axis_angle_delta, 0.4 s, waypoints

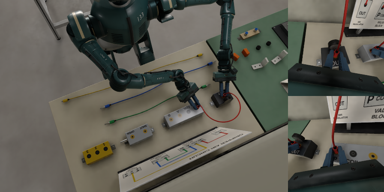R 534 204 69, 75 29 -60, 35 -94 -1, 16. L 531 371 74, 76 -26 -59, -32 -95 -1, 16. Base. Camera 816 -213 1267, -35 14 -93, 40 92 -1

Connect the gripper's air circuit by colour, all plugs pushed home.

right position: 0.0 0.0 -0.2; rotation: -0.44 0.89 0.11 1.0; gripper: 3.6
left position: -0.2 0.1 -0.2; rotation: 0.28 0.67 -0.68 0.8; gripper: 3.7
base: 0.0 0.0 0.0
